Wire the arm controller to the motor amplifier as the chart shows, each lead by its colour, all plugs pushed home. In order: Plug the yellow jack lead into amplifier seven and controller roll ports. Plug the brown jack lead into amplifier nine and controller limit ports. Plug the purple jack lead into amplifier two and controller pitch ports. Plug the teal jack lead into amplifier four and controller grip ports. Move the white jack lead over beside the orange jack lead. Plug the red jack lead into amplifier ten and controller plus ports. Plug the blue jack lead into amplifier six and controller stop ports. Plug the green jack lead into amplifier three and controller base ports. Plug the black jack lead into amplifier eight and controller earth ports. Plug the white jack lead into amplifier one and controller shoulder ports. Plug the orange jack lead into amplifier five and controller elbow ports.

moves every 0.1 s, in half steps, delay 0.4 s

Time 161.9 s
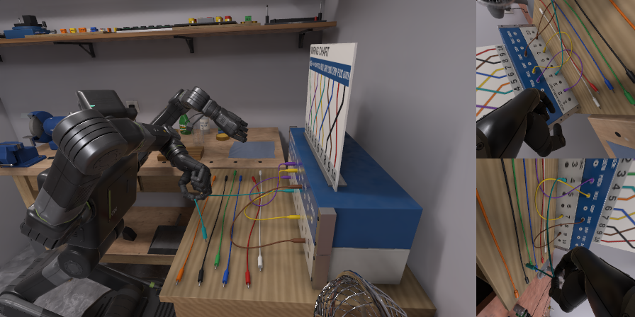C524 R467594395499558419599511507000t517539608i519550607m507545563r490543556l478541551e429536360 L501578481561556556451470582012t517472606i517434608m507456574r490460566l479461560e430554543

hold
hold
hold
hold
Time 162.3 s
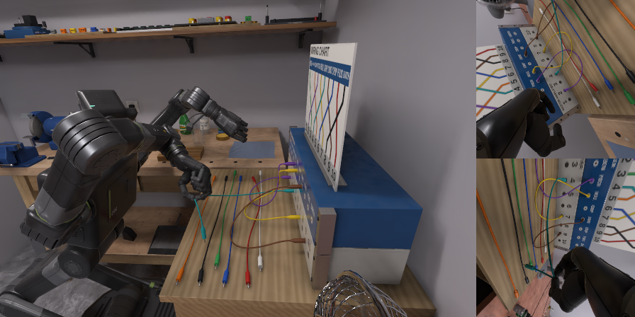C524 R467594395499558419599511507000t517539608i519550607m507545563r490543556l478541551e429536360 L501578481561556556451470582012t517472606i517434608m507456574r490460566l479461560e430554543

hold
hold
hold
hold
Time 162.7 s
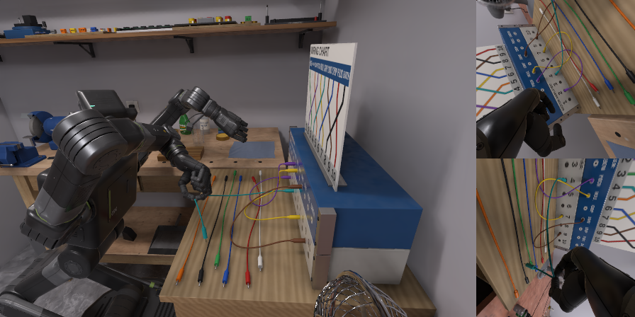C524 R467594395499558419599511507000t517539608i519550607m507545563r490543556l478541551e429536360 L501578481561556556451470582012t517472606i517434608m507456574r490460566l479461560e430554543

R493500501502504499500
R487500506502508499500
R482502513500512500500
R479504516500516500500
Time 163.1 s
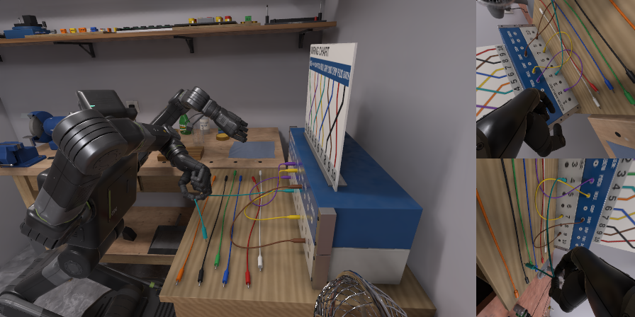C524 R467594395499558419599511507000t517539608i519550607m507545563r490543556l478541551e429536360 L501578481561556556451470582012t517472606i517434608m507456574r490460566l479461560e430554543

R482510513500512500500
R489518509500506500500
R498524510
R502526514500498500500
